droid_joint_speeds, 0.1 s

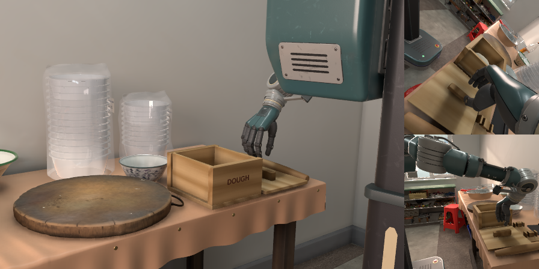R joints 47 61 -58 55 114 -83 -107, 484 -424 91, -1 0 -100, 0 100 0, 31, tips 15 25 124, 21 72 125, 4 71 125, -12 73 121, -27 75 109. Torso joints 698. Base. Camera -353 757 446, 66 -72 -21, -73 -68 2

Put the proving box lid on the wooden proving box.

[0.00, 0.00, 0.00, 0.00, 0.00, 0.00, 0.00, 0.65, -0.005, -0.102, 0.021, 0.000, 0.050, 0.016, -0.005, 0.030, 0.006, 0.000, 0.000, 0.000, 0.000, 0.000, 0.000, 0.000, 0.000, 0.000, 0.00]
